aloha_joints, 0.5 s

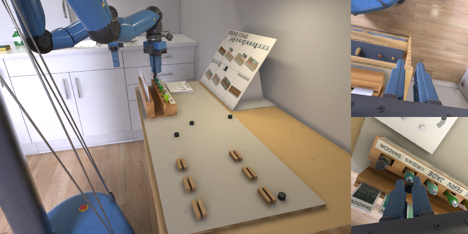R joints -32 26 73 0 -99 -167, 513 60 126, 0 0 -100, 33 -94 0, 15. L joints 9 -3 114 1 -111 -30, 404 265 134, 0 -1 -100, 37 93 -1, 19. Torso joints 778. Base. Camera -3 -861 387, 50 75 -43, 83 -56 -3
[0.159, -0.051, 1.988, 0.014, -1.939, -0.529, 0.20, -0.567, 0.457, 1.281, 0.000, -1.736, -2.914, 0.16, 0.778, 0.000, 0.000, 0.000]

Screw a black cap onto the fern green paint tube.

[0.159, -0.050, 1.988, 0.014, -1.939, -0.529, 0.20, -0.567, 0.458, 1.235, 0.000, -1.691, -2.913, 0.00, 0.778, 0.000, 0.000, 0.000]
